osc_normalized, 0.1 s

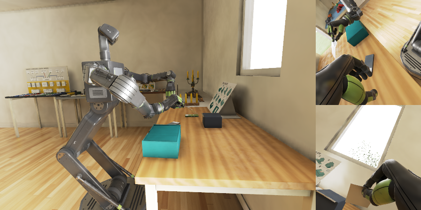R 505 -75 177, 80 44 -42, 42 9 90, 0, tips 15 38 124, 17 49 125, 6 45 64, -10 42 58, -22 41 52. L 409 255 156, 0 0 -100, 7 100 0, 31, tips 15 -24 124, 21 -70 125, 4 -70 125, -13 -71 121, -27 -73 109. Base. Camera 462 -1043 360, -11 98 -18, 99 10 -4

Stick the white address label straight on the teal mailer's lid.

[0.000, 0.000, 0.000, 0.000, 0.000, 0.000, 1.00, 0.000, 0.000, 0.000, 0.000, 0.000, 0.000, 0.000, 0.000, 0.000, 0.000, 0.000, 0.000, 0.000, 0.000, 0.000, 0.000, 0.002, -0.001, 0.000, 0.000, 0.000, 0.35, 0.000, 0.000, 0.000, 0.000, 0.000, 0.000, 0.000, 0.000, 0.000, 0.000, 0.000, 0.000, 0.000, 0.000, 0.000, 0.000, -0.006, -0.050]
